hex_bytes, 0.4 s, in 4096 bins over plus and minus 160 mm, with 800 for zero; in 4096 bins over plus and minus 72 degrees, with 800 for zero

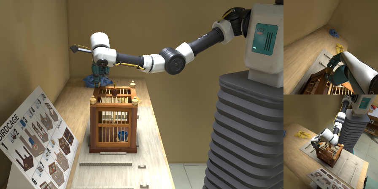R -182 378 1151, -1 100 0, -10 0 99, 20, tips 15 28 125, 24 63 125, 6 64 125, -10 43 56, -22 42 51. Base. Camera 621, 2 34 94, 100 -5 0

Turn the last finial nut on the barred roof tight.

8068047FD802802391B4F8007D48038018217FF7FF82F8018057FE811800800800800800800
